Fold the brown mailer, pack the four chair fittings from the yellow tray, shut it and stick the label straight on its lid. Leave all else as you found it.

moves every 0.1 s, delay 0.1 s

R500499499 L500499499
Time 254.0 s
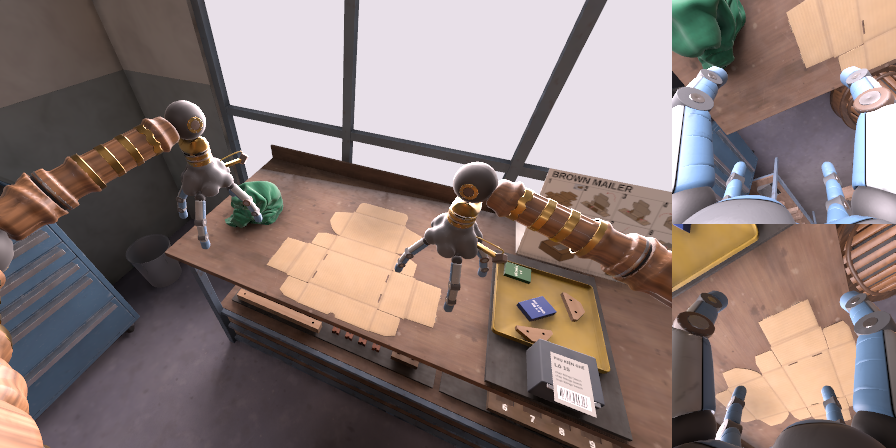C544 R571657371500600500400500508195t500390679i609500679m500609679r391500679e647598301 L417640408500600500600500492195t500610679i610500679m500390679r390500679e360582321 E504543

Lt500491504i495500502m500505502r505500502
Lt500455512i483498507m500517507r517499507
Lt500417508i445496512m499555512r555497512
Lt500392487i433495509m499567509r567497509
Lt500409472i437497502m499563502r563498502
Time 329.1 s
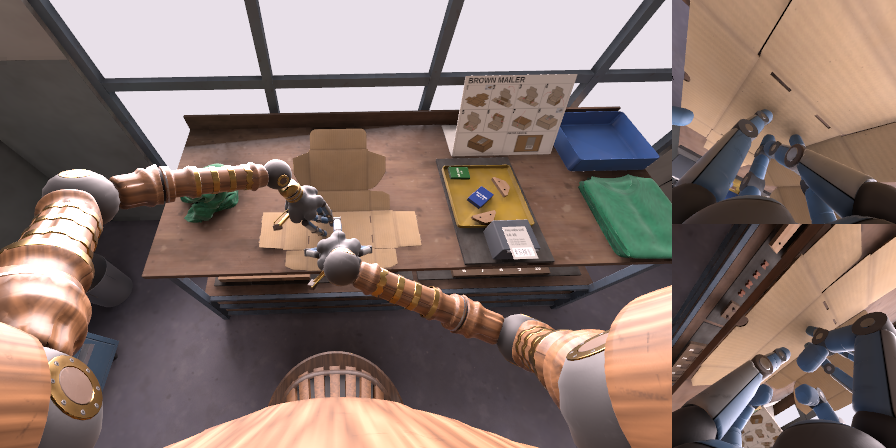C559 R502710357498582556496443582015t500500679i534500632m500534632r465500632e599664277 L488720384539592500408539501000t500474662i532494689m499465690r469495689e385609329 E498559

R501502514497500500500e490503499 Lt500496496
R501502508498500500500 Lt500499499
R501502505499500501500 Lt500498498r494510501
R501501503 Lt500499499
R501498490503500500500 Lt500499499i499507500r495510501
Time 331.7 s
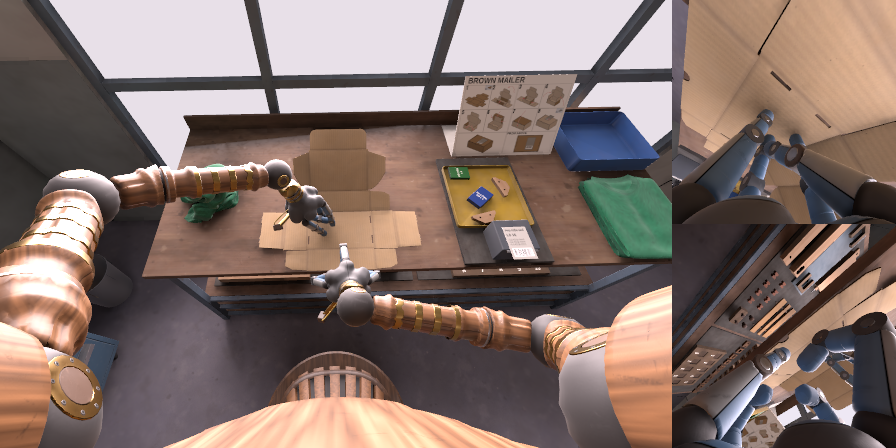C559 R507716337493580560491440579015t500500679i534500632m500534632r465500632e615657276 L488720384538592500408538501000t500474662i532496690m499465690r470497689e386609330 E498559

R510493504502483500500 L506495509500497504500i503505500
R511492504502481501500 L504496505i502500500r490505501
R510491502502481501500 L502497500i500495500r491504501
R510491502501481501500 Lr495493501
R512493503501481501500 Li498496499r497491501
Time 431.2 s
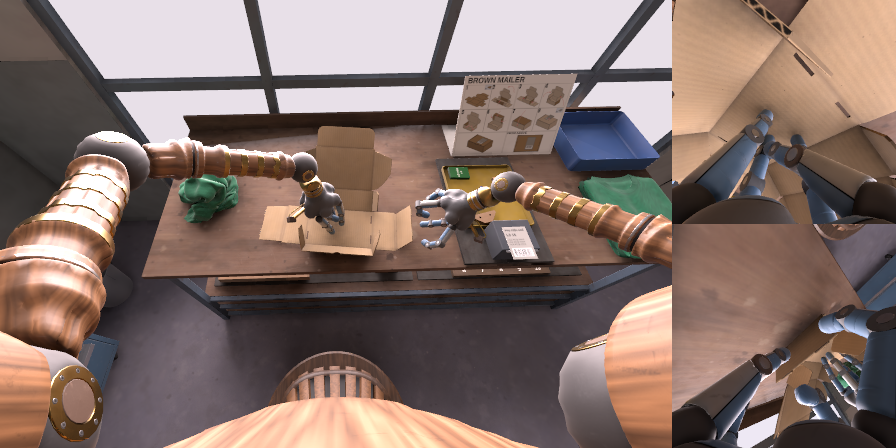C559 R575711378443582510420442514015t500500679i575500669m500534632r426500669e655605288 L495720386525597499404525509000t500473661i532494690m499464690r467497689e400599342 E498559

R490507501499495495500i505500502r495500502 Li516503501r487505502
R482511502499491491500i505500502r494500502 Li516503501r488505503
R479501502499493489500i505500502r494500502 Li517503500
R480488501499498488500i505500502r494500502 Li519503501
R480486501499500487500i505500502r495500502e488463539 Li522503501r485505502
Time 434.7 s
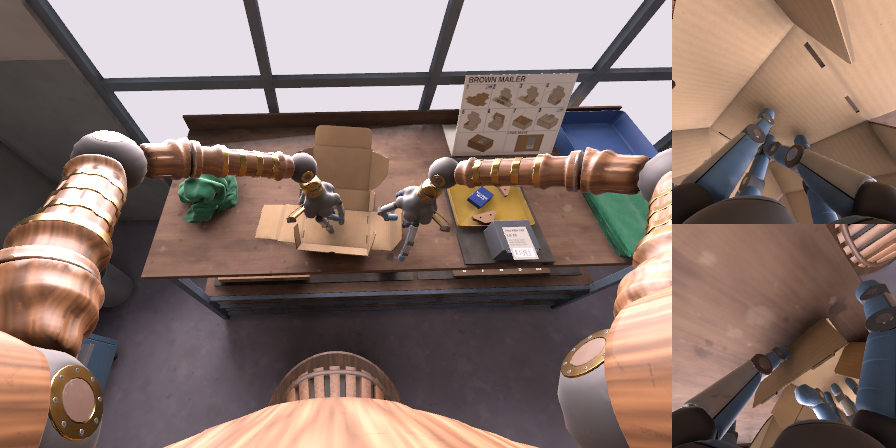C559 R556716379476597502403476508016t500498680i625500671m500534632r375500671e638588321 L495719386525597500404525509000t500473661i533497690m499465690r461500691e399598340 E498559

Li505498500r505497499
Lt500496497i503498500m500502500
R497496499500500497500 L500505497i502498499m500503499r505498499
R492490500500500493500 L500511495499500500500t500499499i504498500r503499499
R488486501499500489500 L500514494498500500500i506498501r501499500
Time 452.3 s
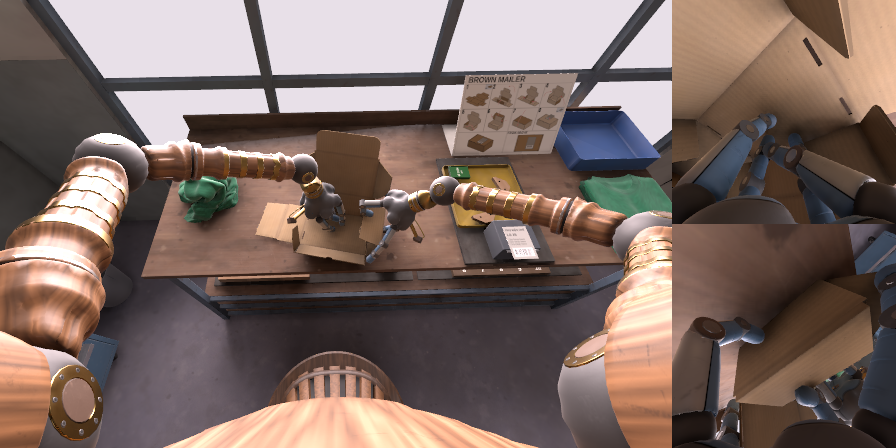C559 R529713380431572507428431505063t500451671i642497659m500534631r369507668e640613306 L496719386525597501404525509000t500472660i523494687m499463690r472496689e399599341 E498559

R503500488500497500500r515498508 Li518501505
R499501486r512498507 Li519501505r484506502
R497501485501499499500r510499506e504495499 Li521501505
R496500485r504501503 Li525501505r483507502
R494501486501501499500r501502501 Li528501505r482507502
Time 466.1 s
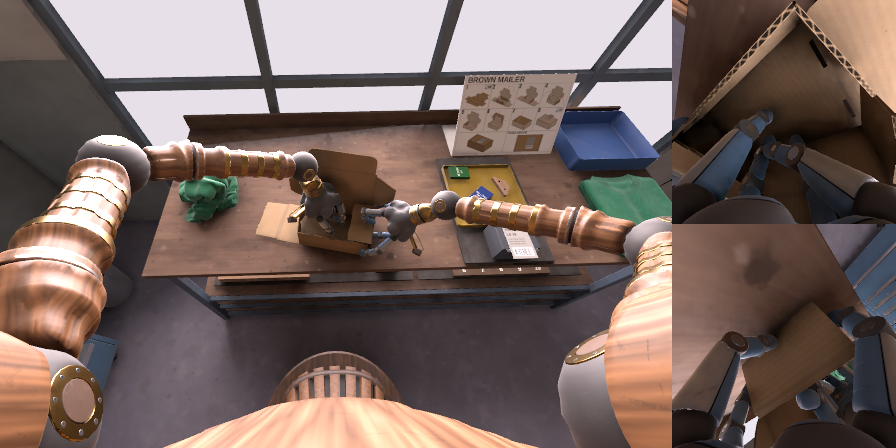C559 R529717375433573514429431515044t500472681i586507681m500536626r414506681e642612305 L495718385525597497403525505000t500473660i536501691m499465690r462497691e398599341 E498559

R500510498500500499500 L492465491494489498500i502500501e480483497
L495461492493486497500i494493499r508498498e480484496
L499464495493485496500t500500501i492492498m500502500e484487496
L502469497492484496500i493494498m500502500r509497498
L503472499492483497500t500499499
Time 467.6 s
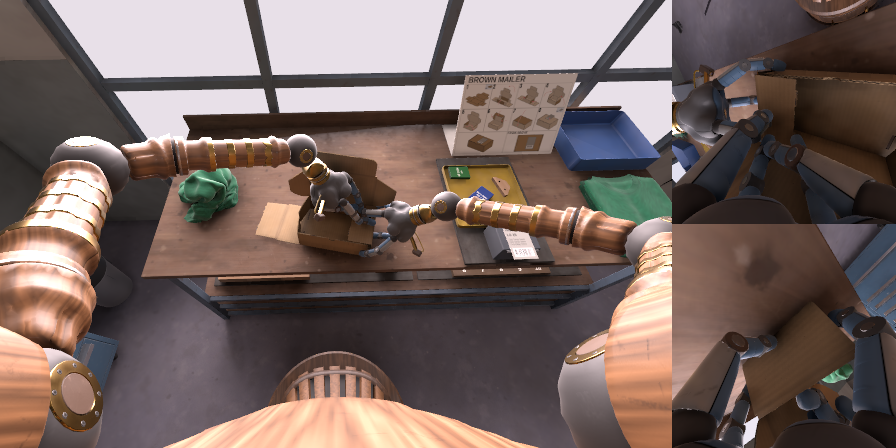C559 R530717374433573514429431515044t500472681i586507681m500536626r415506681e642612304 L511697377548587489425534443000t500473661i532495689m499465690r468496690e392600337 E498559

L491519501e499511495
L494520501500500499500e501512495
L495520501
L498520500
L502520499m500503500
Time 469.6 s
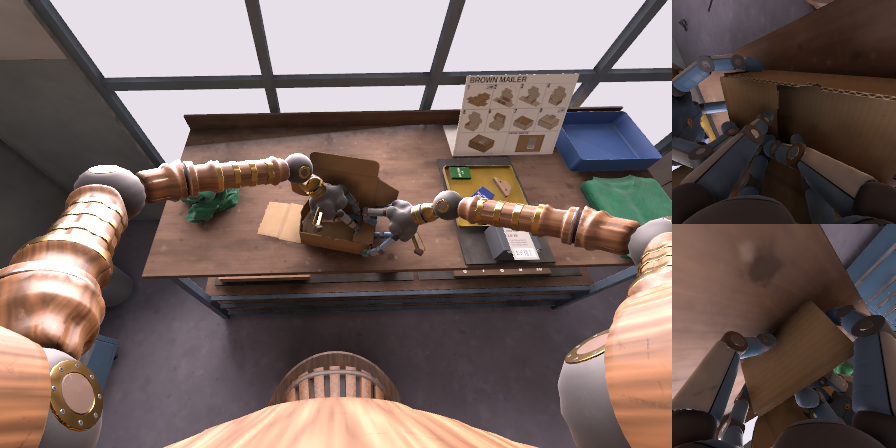C559 R531717374433573515429432515044t500470682i586504682m500534628r415504682e643611303 L512711378552585490427538443000t500474661i530493690m499466689r468496690e394611333 E498559

L498493497501500503500t500496497i506499501m500502500e503488507
R498504498500500499500 L497491497501500504500t500495495i505501501
R498504498499500497500 L498491498501500503500t500499499i504502500
R498503498499500495500 L499494498i507502501m501502500
R498504498499500495500 L499496499i505501501
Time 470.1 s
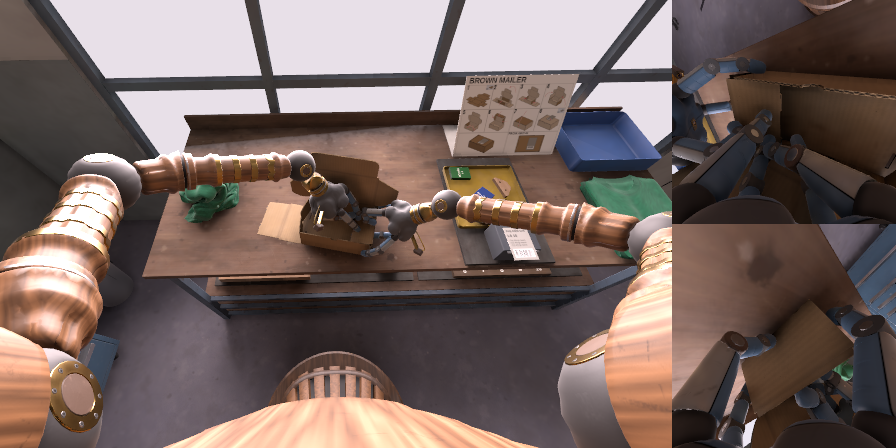C559 R531717375436575514426434516044t500470682i586504682m500534628r415504681e642608307 L511708378548587491426535443000t500473661i531494690m499465690r468496690e394606335 E498559

R499504498499499495500 Lt500499499i504501501
R499506498e494495511 Lt500499499i504500501
R499508498t500503500 Li503500500m501503499
R500509498t500504500
R499510498 Lm501504499
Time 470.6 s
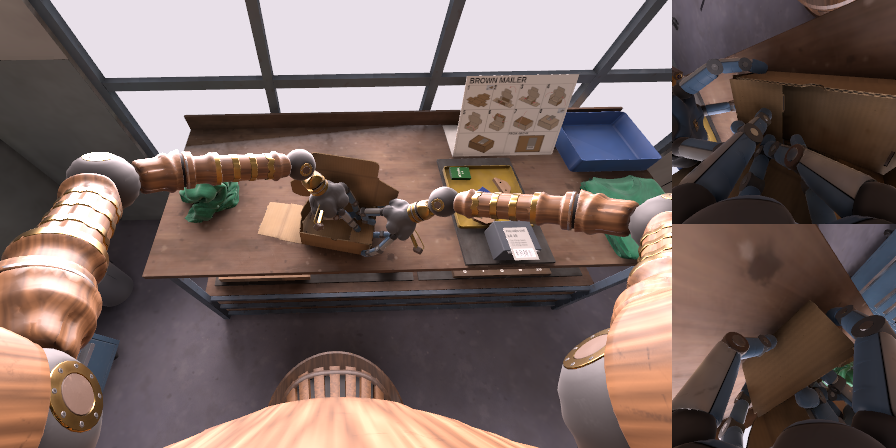C559 R531717375439578513424437516043t500472682i586505682m500534628r415505681e641604311 L511707378548587491426535443000t500473661i532494690m499466690r468496690e394605336 E498559

R499510498 Li504500501m500504499
Li503500501m500505499
Li504500501
Lm500505499
Lt500499500i503500500m500503500
Lm500502499
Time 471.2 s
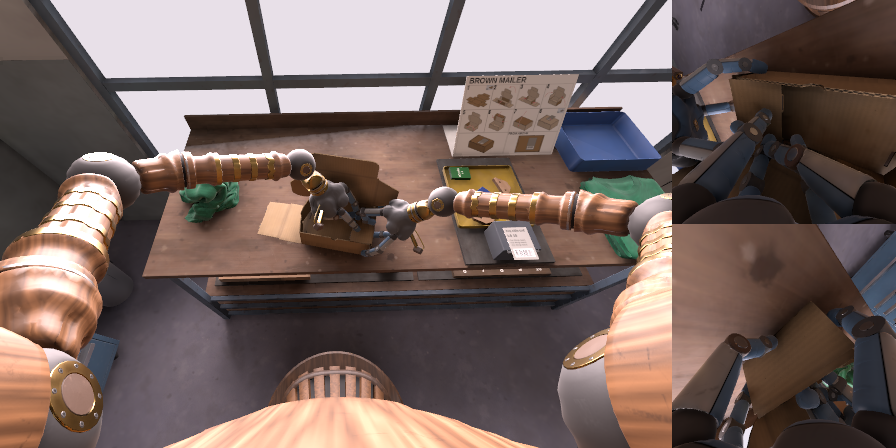C559 R531717375439578513424437516042t500473682i586506682m500535627r415505681e641604311 L511707378548587491426535443000t500474662i534494691m499467689r468496690e394606336 E498559

L499501500i504500500m500501500
Lt500497497i504500501m500502499
hold
Li504500501
Lt500499499m500503499
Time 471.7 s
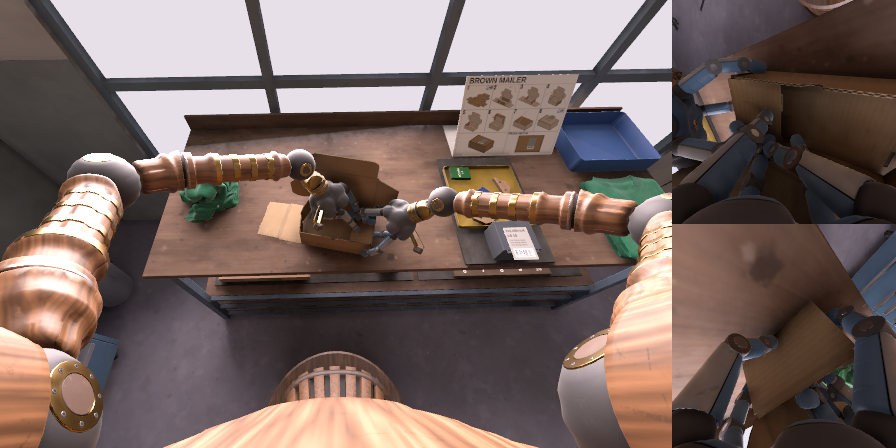C559 R531717375439578513424437516042t500473682i586506682m500535627r415505681e641604311 L511708378548587491426535443000t500473661i533494690m499465690r468496690e394606336 E498559

Li502500500m500502499
R498510498 Lt500500499
R498512498 Li501501500
Li501501499
Lt500497498i499501499m500503500
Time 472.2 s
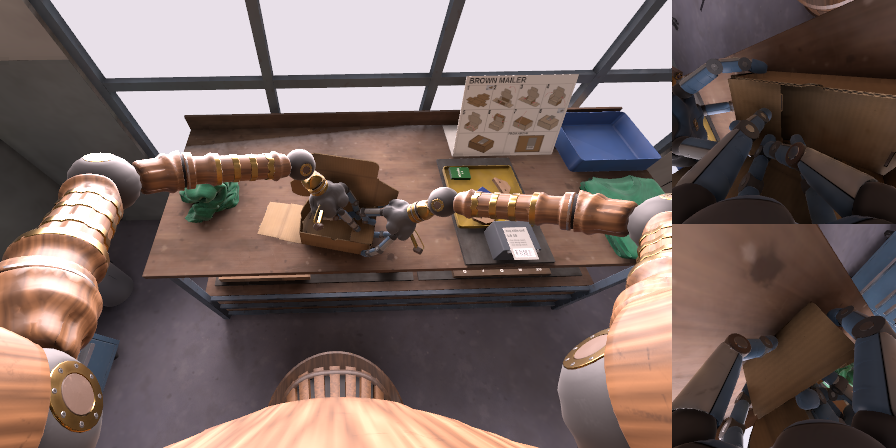C559 R531718375439578513424437516041t500474682i586506682m500535626r415506681e641605311 L511708378548587491426535443000t500473661i534495690m499466689r468496690e394606336 E498559

Lt500496497i497501499m500504500
Li497500499
Lt500499499i497500499m500502500
L499501499i499500500
L498504500
L498505500t500499500
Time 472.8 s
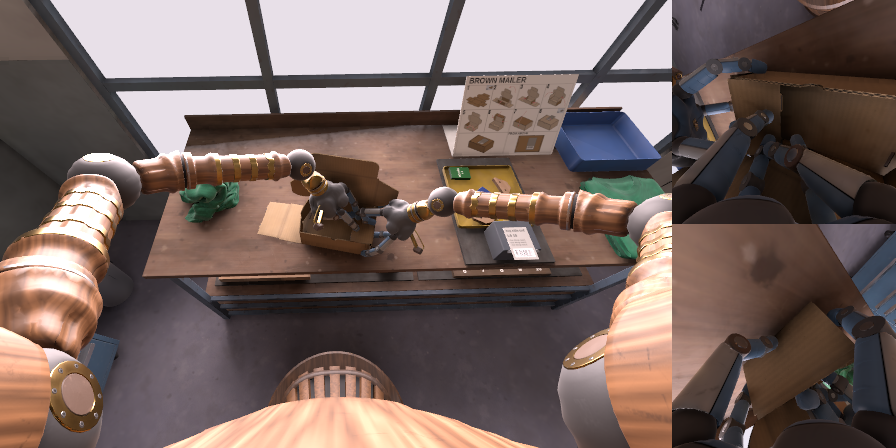C559 R531718375439578513424438516041t500474682i586506682m500535626r415506681e641605311 L511708378548587491426535443000t500473661i531495689m499465690r468496690e394606336 E498559

L498505500
L498506499m500504499
L499506499t500498497m500505499
L500506500t500498498
R498511498500500500500 L501506500t500498498m500505499
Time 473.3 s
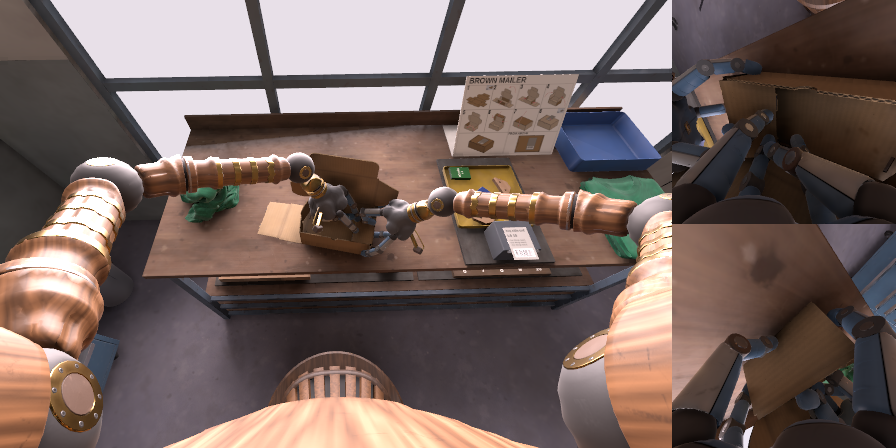C559 R531718375439578513424438516041t500474682i586506682m500535626r416506681e641605311 L510711378549587491426535443000t500473661i532495689m499465690r468496690e394608335 E498559

L501505499t500500499m500506499
L502505499
L502505499t500500499m500507498
L503504498t500496497
L504505498m500505498e507500503
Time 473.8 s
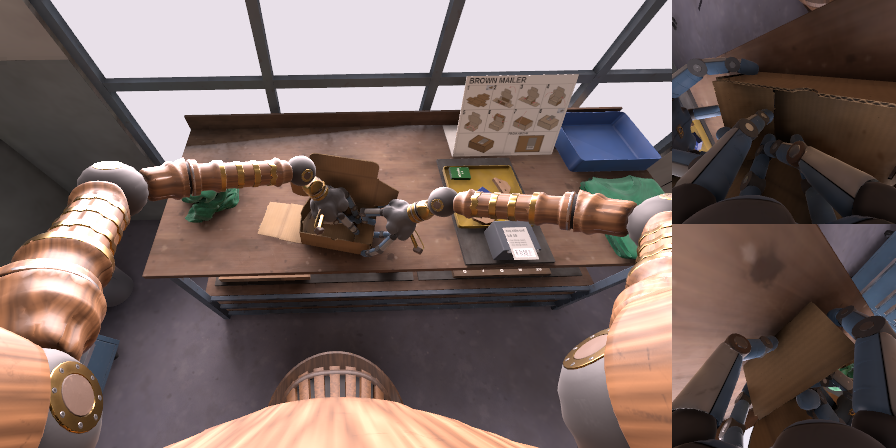C559 R531718375439578513424438517042t500474682i586506682m500536627r416506681e641605311 L511714378549587491426536443000t500475662i531495689m499468690r468496690e396610335 E498559

L505505499m500501499
L505505499t500497497i502499501m500501499
L505504499t500501500m500497500
L505503498t500501500i503499501m500495501
L505503498t500502502m500494501
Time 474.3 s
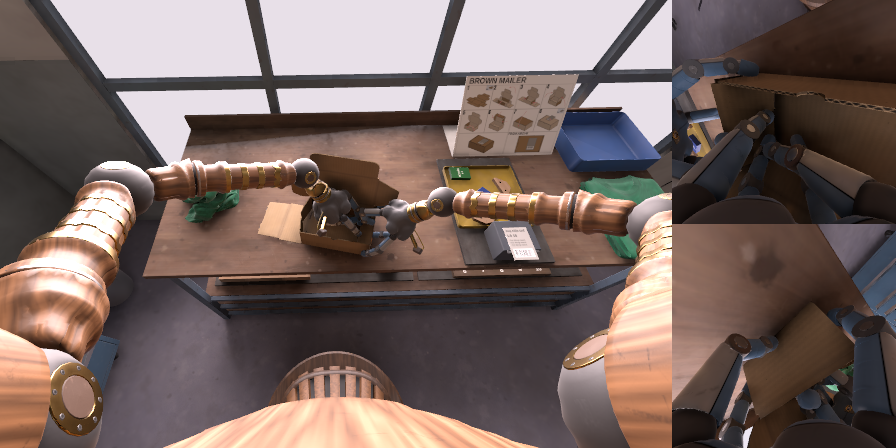C559 R531718375439578513424438517043t500474682i586505682m500537628r416505681e641605311 L514716378548587490426535443000t500473660i530496689m499465689r468496690e399611336 E498559

L505503498t500498498i504498501m500498501
L506502499m500498501
L507503498i505498501m500499501
L506503498t500499499m501500501
Lm501501500
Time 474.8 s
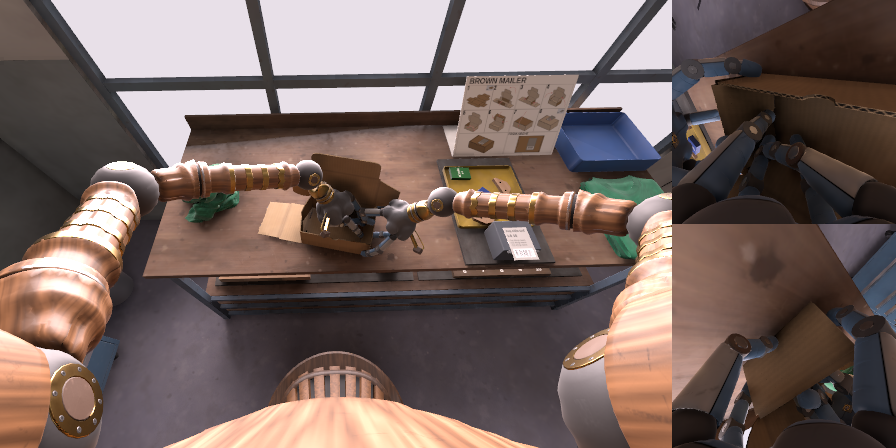C559 R531718375439578513423438516044t500474682i586505682m500538628r416505681e641604312 L516717377548587491426535443000t500473660i529497689m498466690r469496689e400612336 E498559

Lt500499499i506496501m502504499
Lt500499499i507495501
L503502499499500500500i508495501m502505499r498501500
L505502499i509494501m502505499
L507502498m502505499
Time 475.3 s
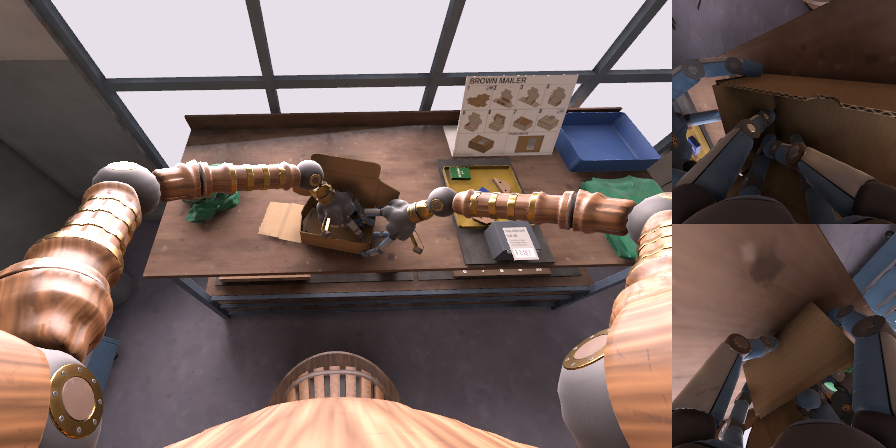C559 R531718375439578513423438516044t500474682i586505682m500538628r416505681e641604312 L516717377548587490426535443000t500473661i529498689m498467689r470496689e401612336 E498559

L508503497t500499499i508493501m502505499r497501501
L509503497i509492502r498501501
L510503497t500499499i510491502r497501501
L511503496t500499499i510490502m503504499r495501501
L512503496t500500499i511489502m504503499
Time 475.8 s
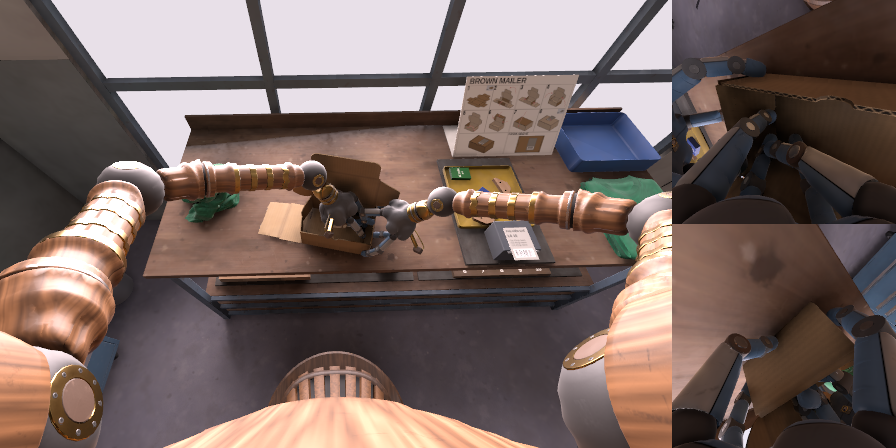C559 R531718375440579513423438516044t500474682i586505682m500538629r416504681e641604312 L518718377547588491425535443000t500474661i528499688m498469689r472496689e403612337 E498559

L512502496i512488502r493502502
L512502496i513487502m504503499
L513503496i514486503m505503499r492502502
L513503496499501498500i515485503m505503499r490502502e510504502
L514504495i516484503r489502502
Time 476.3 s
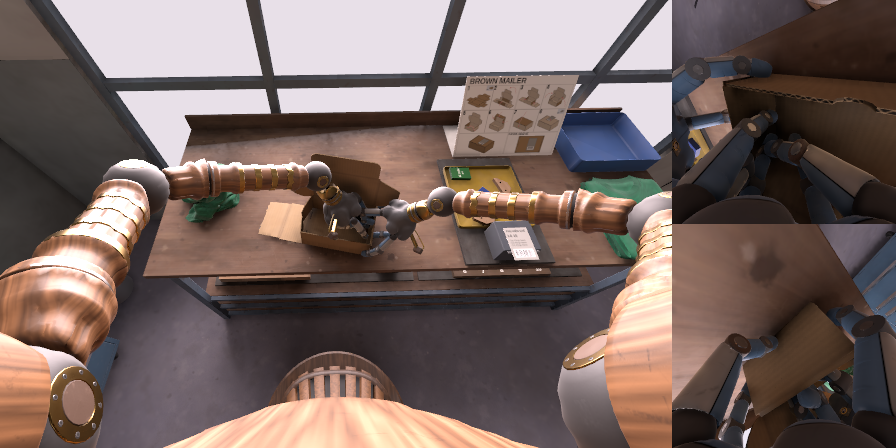C559 R532718375440579513423438516045t500474682i586504682m500538631r416504681e642604312 L521718377547588491425534444000t500475661i526499689m498470688r473496688e406611338 E498559

L514504495t500500499i519483502m505503499r488502503
Li519482502m505502499
Li520482502
Lt500499499i521482502r485503503
Li522481502m505501499r486503503
Li523481502m505502499r485503503
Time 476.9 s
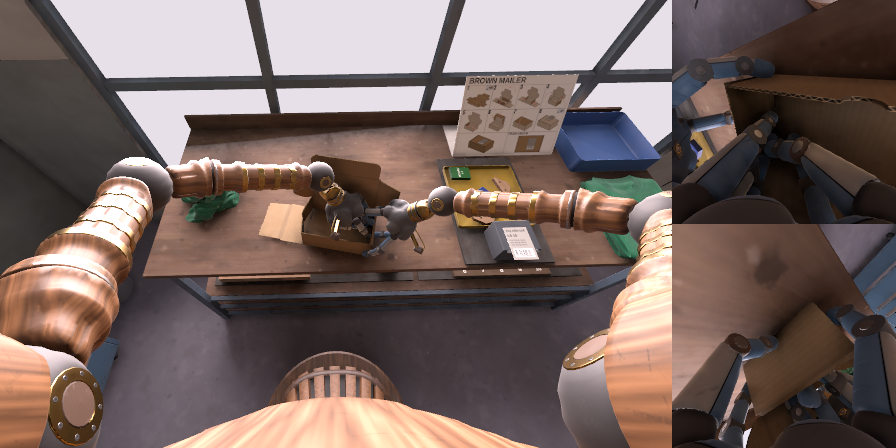C559 R532718375440579513423439516045t500474682i586504682m500538631r416505681e641604312 L523718376547588491425535444000t500475660i525498689m499471687r473495688e407611339 E498559

R496512498 L508501496i524480501r483504503
R496515498 L508499496i525480501m505504499r482504504
R496517498 L508498497i527479501m505505499r481504504
R496518498 L507497497i528479501m505506498r481504504
R495518498 Lt500501500i530478501r482504503
R495517498500501501500 Lt500500499i531478501m505507498r485505502
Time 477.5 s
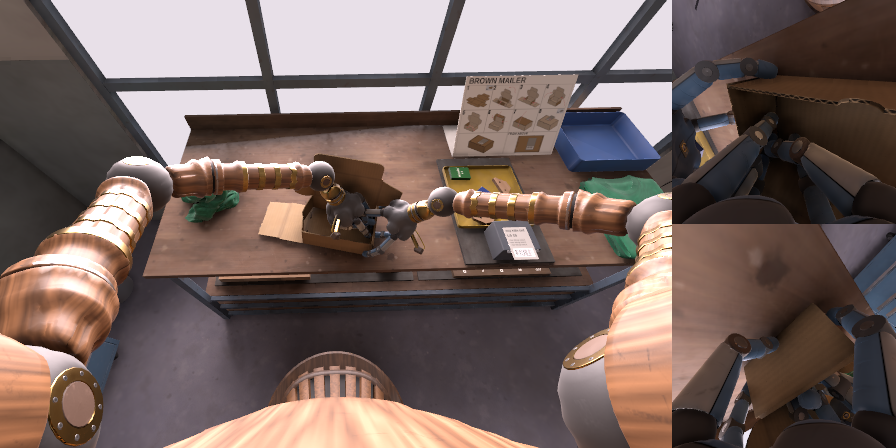C559 R532719376440579513423439516043t500476681i586504681m500539628r416505681e641605312 L523717376547588491424534444000t500475660i523497688m499472687r471496689e406611339 E498559

Lt500500499i532478500m502500500r484505502
Lt500499499i533478500m500494500r481505503
Lt500499500m499494500r482505503
L506504499t500499500i527479501m500493501r484505503
L506508499i531479502
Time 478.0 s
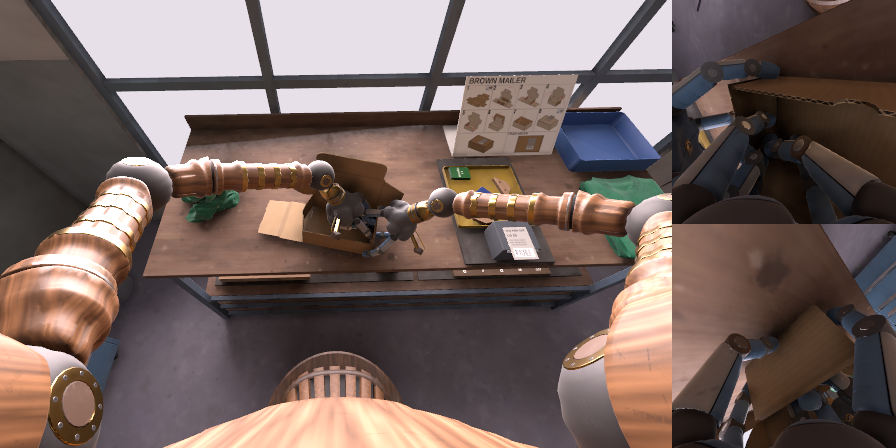C559 R532719376440579514423439517043t500476681i587504681m500539627r416505681e641605312 L523717376547588490424535445000t500475660i527495685m499470686r469496689e406611339 E498559

L506509498t500499500i528479503m500496502r481505503
Lt500498499i530480503m500498502r480506504
Li527481504r479507504
Lt500498499i527482504m501500501r479508504
Lm501501501r479508504
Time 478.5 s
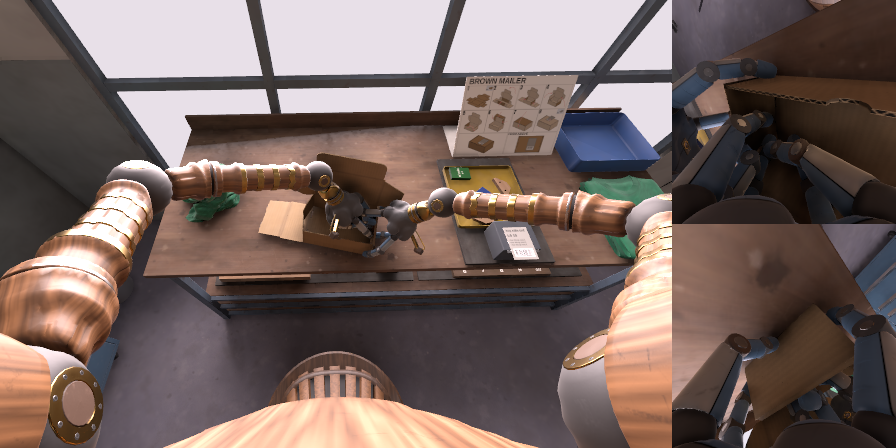C559 R533719376440579514423439517043t500476681i587504681m500539627r416505681e641605312 L523717377548587490425536445000t500474660i529493685m499467688r472494688e406613339 E498559

R494517498500500500500 L508504497i527483504m501502501r479509504
R493519498499500498500 L508500497t500499500m501502500r477509504
R493519498499500497500e487505512 L508499498t500499499i529483504m502503500r479509504
Re489508508 L508499498t500500499i528483504m503501500r479509504
Lt500500499i530483504m503502500r479509503
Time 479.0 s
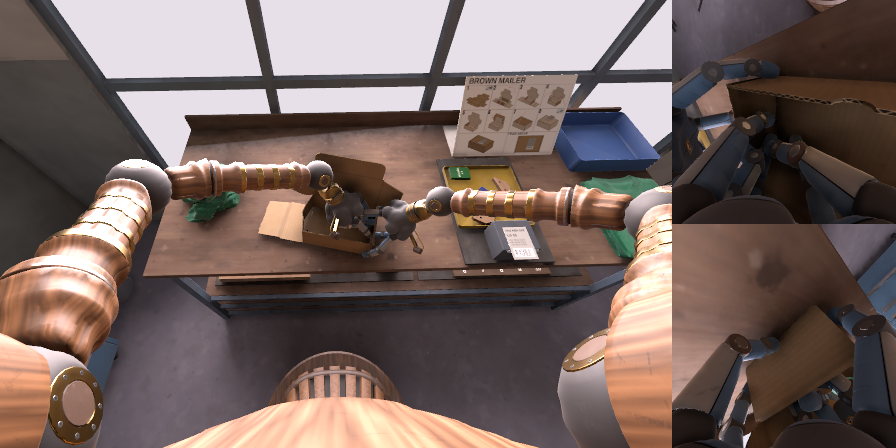C559 R532720376443581513421442518042t500477680i587504681m500539625r416505681e640602316 L522716377548587490425535444000t500475662i527494686m497469689r468496689e406612339 E498559

R495518498500499501500 Li529482504m504500500
Lt500499499i529482504r483508502
Lm505499499r480508502
Li536482503r488507501
R494518498 L507505498i535482503m505501499r481507502
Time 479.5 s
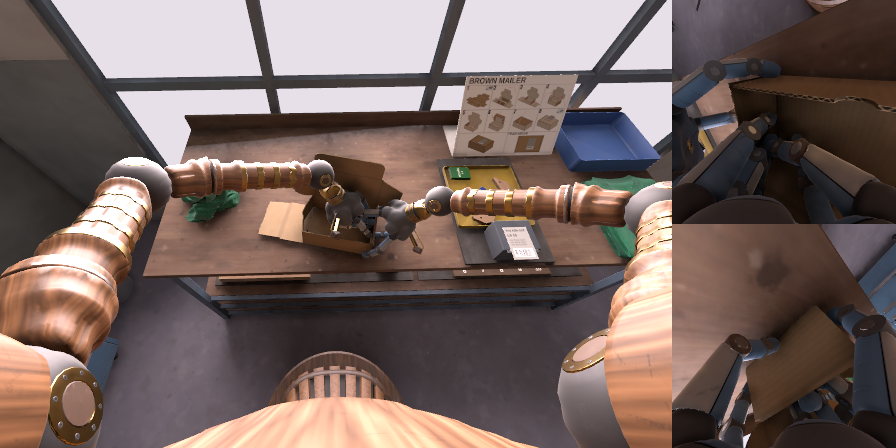C559 R532720376443581513421442518043t500477680i587504681m500539625r416505681e640602316 L523716377547588491424535444000t500475661i525495688m498470688r467498690e406611339 E498559

L507509497m504502499r488506501
L507510497i535481502m503502500r480506502
Li537482502r487506501
L508509496i539482502m499498500r478506502
Li539482502m499499500
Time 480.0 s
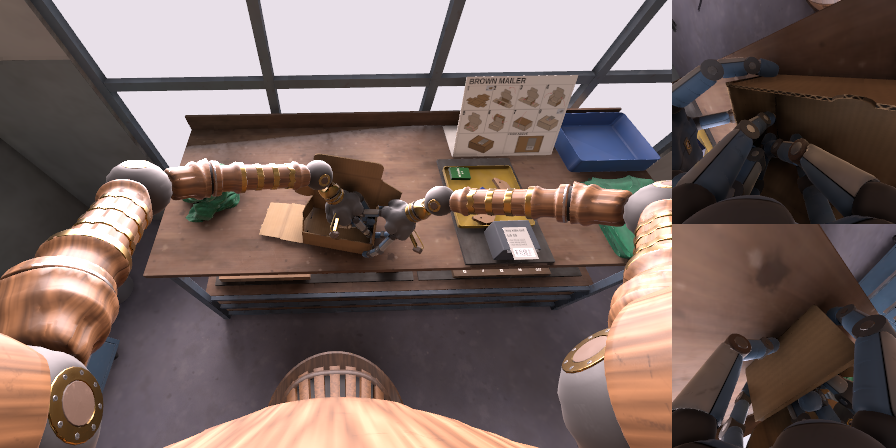C559 R533720376444582513420443518042t500477680i587504681m500539626r416505681e639601317 L522717378548587491425535445000t500475661i528495688m500469688r469497690e406612339 E498559

Lm499498500r477506502
L507506496i538482503r476506501
L505504497t500499499
L503502497t500498499i536483503m500502499r476507501e502499501
L501499497i534483503r478507501
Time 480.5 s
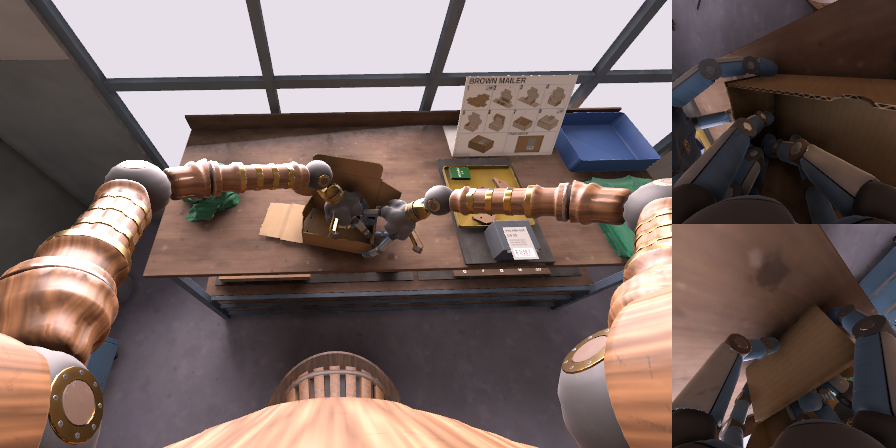C559 R532720376444582513420443518042t500477680i587504681m500540626r416505681e639601317 L522717377548587491425535444000t500474660i530493688m499467688r466496688e405611339 E498559

L501499497i532484502m500501500r480507502
Li530485502
Li529486502r485507503
Li527487502m500502500
Ri499499501r499499501 L504501497i528488502m500503500r487506504
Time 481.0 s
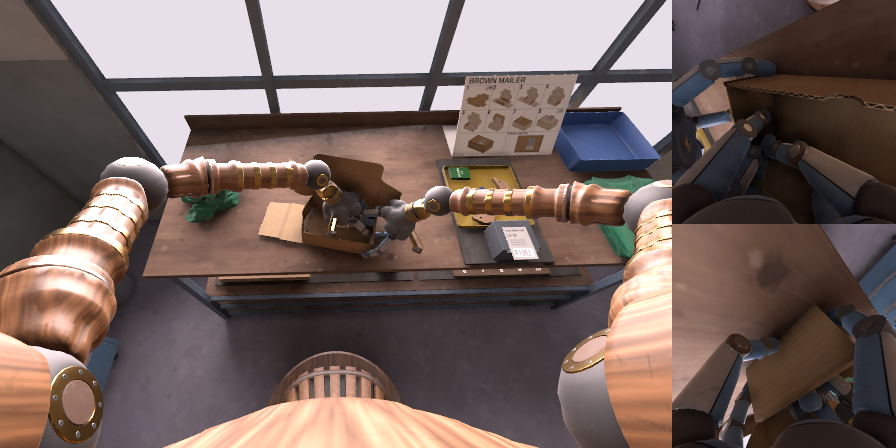C559 R532720376444582513420442518042t500478680i587505681m500540626r416505681e639601316 L520716377548587491425535444000t500473660i532492689m499467689r460497688e404611339 E498559

Ri508500500r489500499 Lt500499500r488506504
Ri509500499r487500498 Li530489502m500501500r489506503
Ri510500499r485501497 Lm500502500
Ri502500500r488501498 Li530490501r489506502
Ri497500500r495501500 Li528490501m500502500r489506502
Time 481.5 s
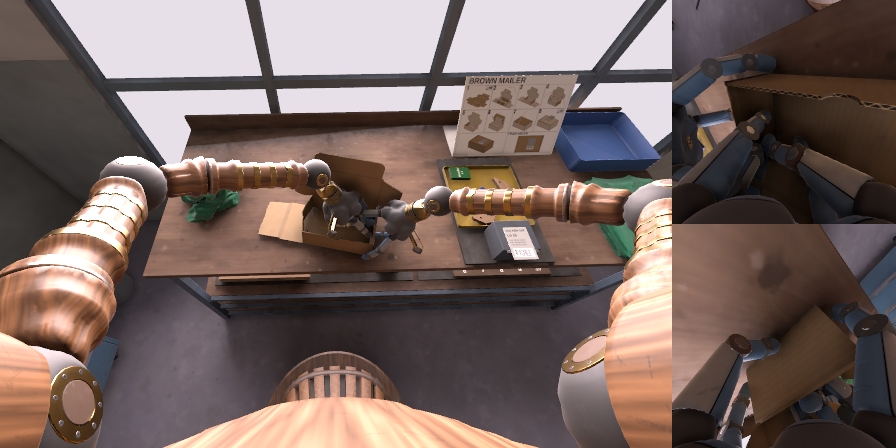C559 R532720376444582513420443518041t500479679i597504681m500540625r402505680e639601317 L520716377547588491425535444000t500473661i533492690m499466690r462497690e404610339 E498559

Rr505501502 Li527491501r490506502
Li523491501r490506502
Li521492501m500502500r491506502
hold
Li521493502m500503500
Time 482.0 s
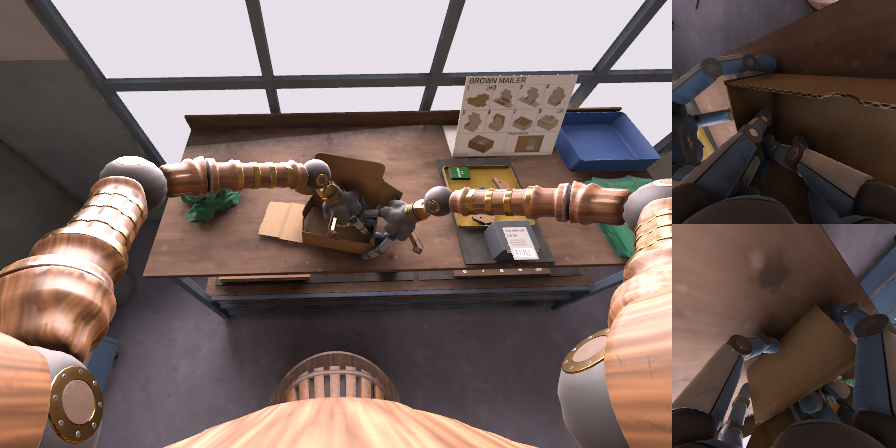C559 R532720376444582513420443518042t500478679i592504681m500540625r404506681e639601317 L521716377548588491425535444000t500473661i533492690m499464690r462497690e404610339 E498559

Li529493502m500504499r492505502
Rr506499500 Li521493502m500503499r493505502
Rr506498500 Lt500499500i524493501m500502499r496504501
R494513497r506498500 Li526494501m500503499r497504501
R495509497r505499500 Li525494501r498504501
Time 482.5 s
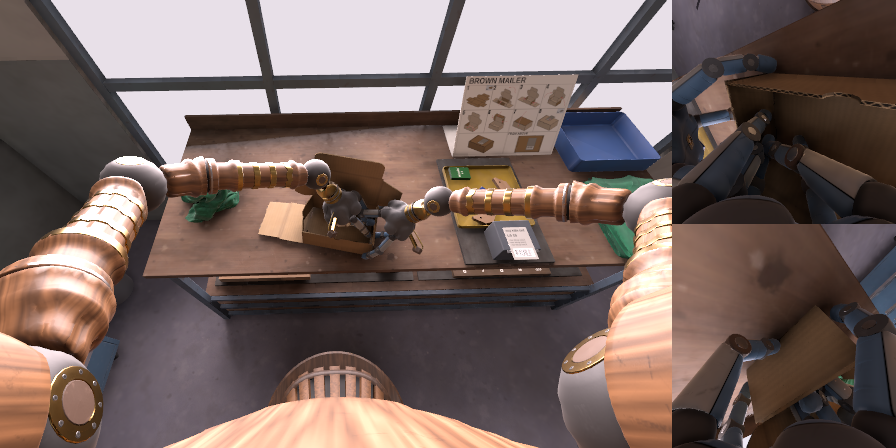C559 R532720376444582513420443518041t500479679i592504681m500540625r410504681e639601317 L520716377548588491425535444000t500473662i533493690m499465690r464498691e404610339 E498559

R495505497r503500500 Lt500497497i521494501m500502500
R496501497r500502500 Li521495501r498503500
R497498497 Li527495501m500502499r497503501
R498496497r495502500e500501499 Li520495501m500504499r496503501
R497497497t500503499r493502500 Lt500499499i526496500r496502501
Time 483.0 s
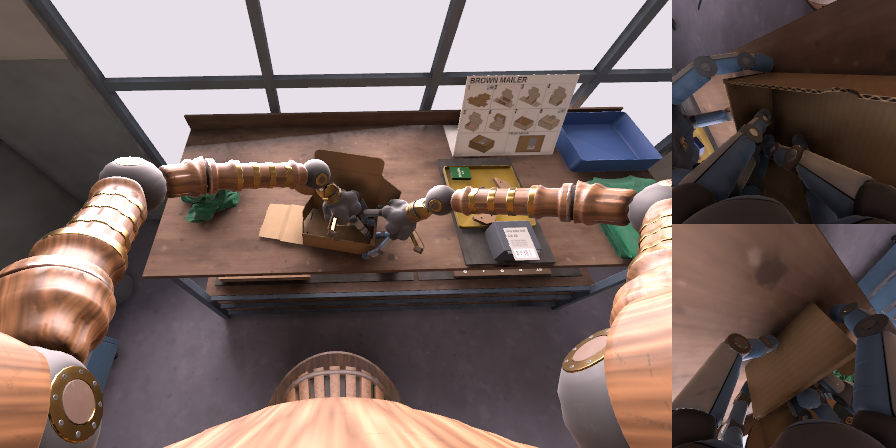C559 R532718374444582513420442518043t500472683i592504681m500535630r412505681e640599314 L521716376548587490425535444000t500472660i535492691m499464690r466499690e404611337 E498559

Rt500506498r492501500 Li518497500m500502500r496500501
Rm500500501r499500500 Li521498500m500502500r499499500
Rm500499500r502499500 Lt500499499i514498500r500499500
Rr504499500 Li516498501m500504499r499498500
R497498499 Lt500499499i514498502r498498500
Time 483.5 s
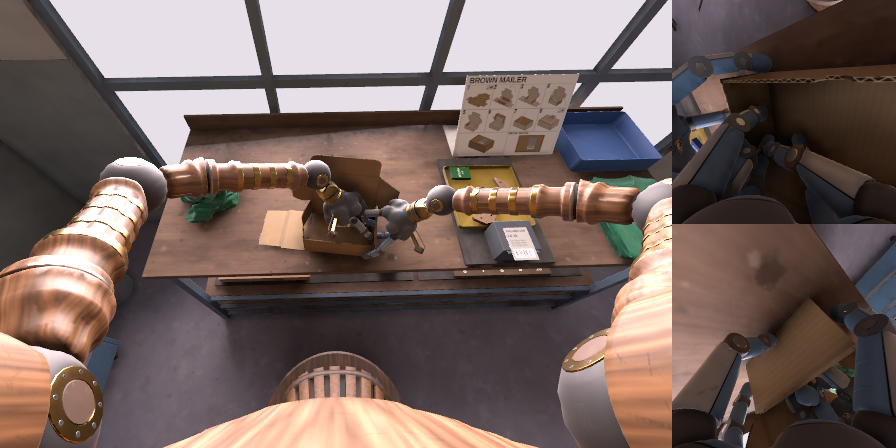C559 R532717374443581513420442517044t500471683i592504681m500534631r407506681e640599314 L521716376548587490425535444000t500473661i541493689m499463691r467499690e404611337 E498559

R497496499 Li513498503
R496496500i499500500 Li510498502r496499500
R496497499 Li507497502m500502499r496499500
Lt500499499i506497501
Ri499501501 Li505497501
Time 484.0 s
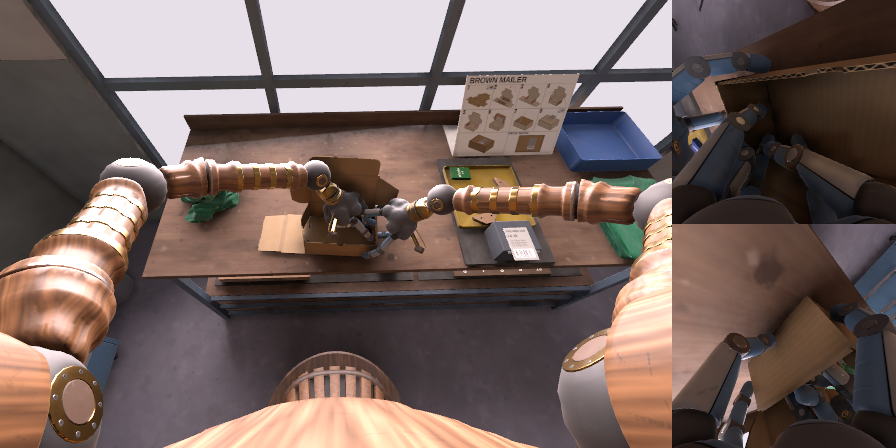C559 R532717374443581513421442517044t500470684i592504681m500533631r408505681e641599314 L521716375548587490425535444000t500473661i544495690m499465690r466497689e403611337 E498559

Li504497501m500499500r498499501
R496502499500500500500i498501502 Li498497500m500502500
R496507499500500499500 Lt500499499i501497501m500503500
R496510499499500498500i497500501 Li500496500m500504500r499500500
R497513499499500498500t500505498i497499500 Lr501501500
R497513499t500505498i499498498 Lt500499499i504495501m501504500
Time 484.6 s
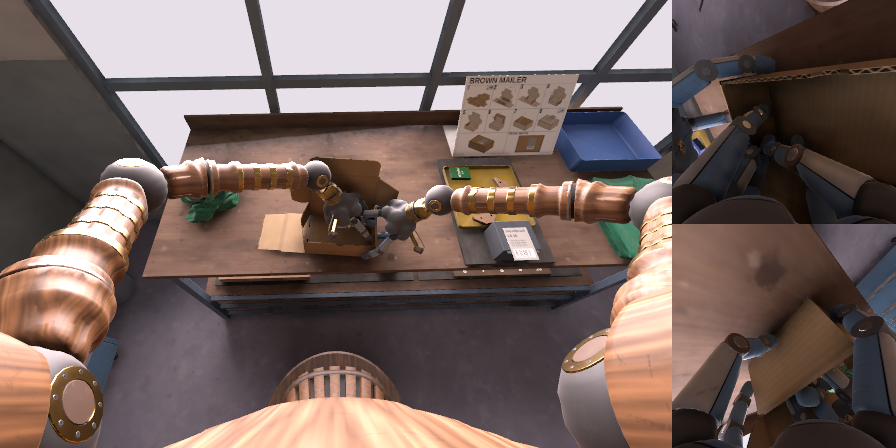C559 R532719374445583512419444517042t500473682i592505683m501535628r408505681e639599316 L521716376548587490425535444000t500473661i540496691m498465690r465495690e404611337 E498559

Ri502498498 Lt500496496i505495501m501504499r501502500
Ri502497498 Lt500496496i502496500m501503499r501502500
Ri501498499 Lt500496496i498496499m501501499
Lt500496496i496496499m501503499r500503500
Ri496497499r501495498 Li494498498m501504499r500503500
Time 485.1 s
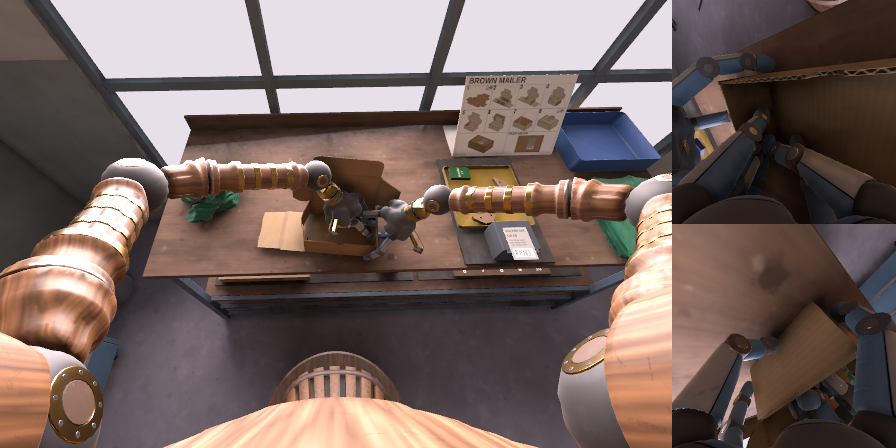C559 R532720375446584512418445517040t500476681i594502680m500536625r408505681e638599317 L521716376548587490425535444000t500473660i534492690m499465690r468495690e404611338 E498559

Ri496496499 Li499502499m501503499
R495508499500500501500i496494499r502496498 Li499503499m501504499r499503500
Ri494494499r505499499 Li506503501
Ri491496500 Lm501504499r499503500
Ri488500501
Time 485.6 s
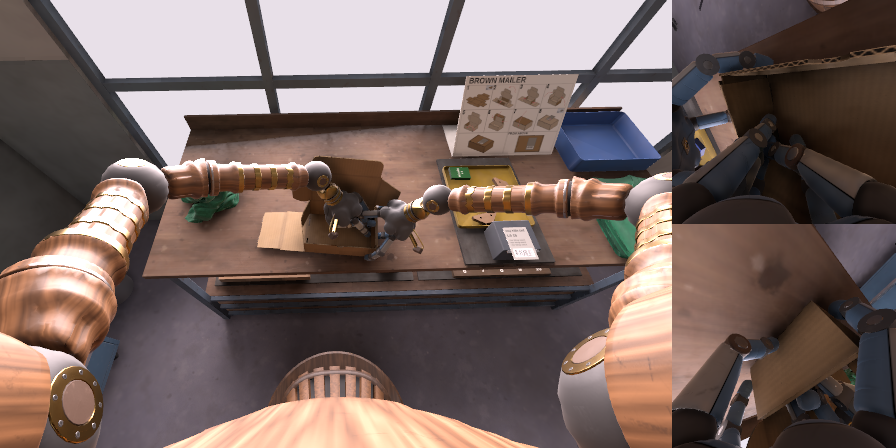C559 R532720375447584512418445517040t500476681i592497678m500536625r413500679e638599317 L521716376548587490425535444000t500472660i523494688m499466690r469496689e404611338 E498559

Lm501505498
Lt500497497m501503499
Ri493505501 Lm502501500
Ri490507502r502499500 Lt500498497m500496501r498503501
Ri486509502r503499499
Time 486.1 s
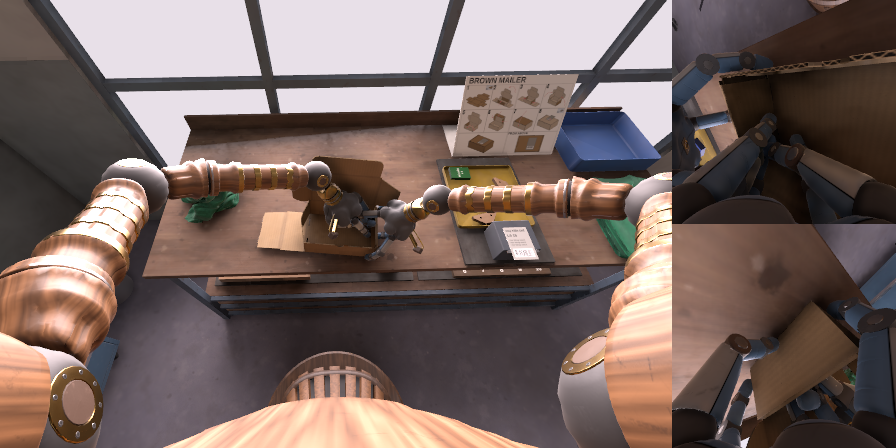C559 R532720375447584512418446517040t500477681i591498678m500536625r414500679e638599318 L521716376548587490425535444000t500472660i524494688m499466689r469496689e404611338 E498559

Ri483510502r504499499 Lt500499498
Ri482510501r505499499 Lt500501500m501502499
R496509500r505500500 Lt500501500
R496512500 Lm501503500r497503500
R496515500e493513501 Lt500499499m500496501
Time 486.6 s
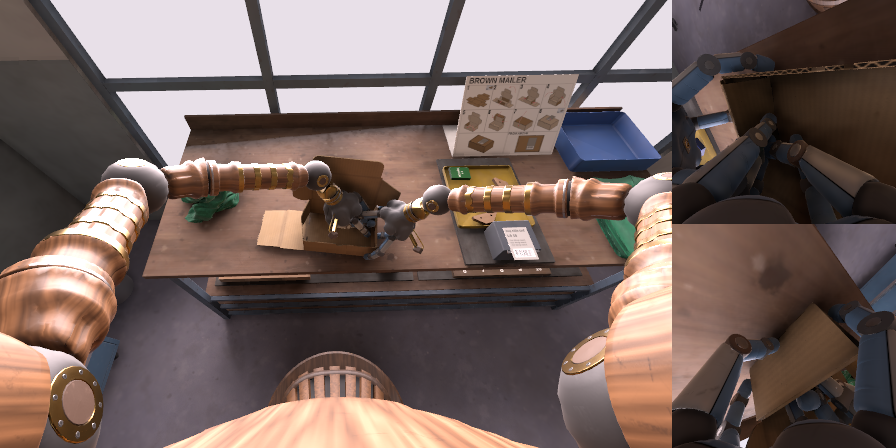C559 R532720375447584512418446516039t500478680i590503679m500537625r415499678e638599318 L521716376548587490425535444000t500473659i524494688m499466689r469496690e404611338 E498559

R495515500e493513501 Lt500499500m500495501
Re495515498 Lt500498499m500498500
Ri497495500r500501501 Lm500503500r499503501
Ri495491500r500501502 Lr500503500
Ri492488500r501501503 Lm501504500r499503501
